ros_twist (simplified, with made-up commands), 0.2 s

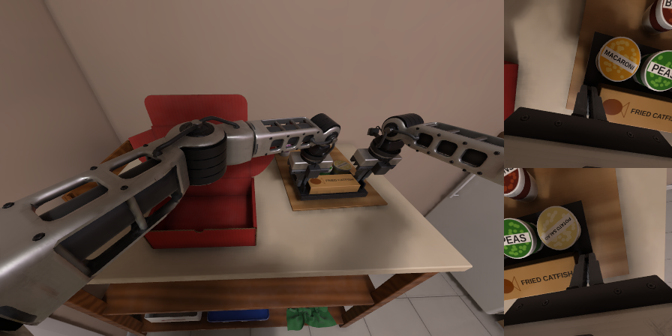R 608 -266 63, 20 6 -98, 25 -97 0, 6. L 558 -75 63, 19 5 -98, 25 -97 0, 5. Base. Head 10 38. Camera 126 15 441, 78 14 -62, 17 -98 0

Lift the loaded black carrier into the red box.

right_twist: {linear: {x: -0.028, y: 0.002, z: 0.107}, angular: {x: 0.00, y: 0.00, z: 0.00}}
right_gripper: {position: 0.006}
left_twist: {linear: {x: -0.031, y: 0.002, z: 0.113}, angular: {x: 0.00, y: 0.00, z: 0.00}}
left_gripper: {position: 0.006}
cmd_vel: {linear: {x: 0.000, y: 0.000}, angular: {z: 0.00}}
head: {pan: 0.00, tilt: 0.00}
